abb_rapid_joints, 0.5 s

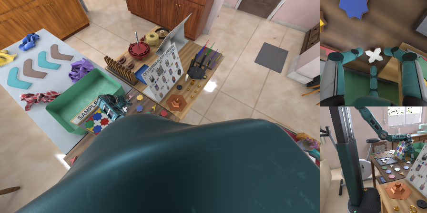R joints -23 28 57 -40 -86 -87, 520 110 39, 0 0 -100, -40 92 0, 60, tips 0 -38 152, 33 19 152, -33 19 153. Torso joints 739. Base. Camera 85 -24 850, 37 -16 -91, -40 -92 0
MoveAbsJ [-23.1,27.7,57.4,-40.3,-86.1,-87.2], vmax, fine, tool0;
g_MoveTo 59.5;
Set_thumb [0.0,-38.1,152.4];
Set_index [32.8,18.9,152.4];
Set_middle [-33.1,19.1,152.7];
Set_torso [738.5];
Set_base [0.0,0.0,0.0];

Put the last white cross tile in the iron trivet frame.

MoveAbsJ [-22.9,27.3,56.1,-40.0,-83.5,-85.3], vmax, fine, tool0;
Set_thumb [0.0,-37.7,152.3];
Set_index [32.7,19.3,152.4];
Set_middle [-33.1,19.5,152.6];
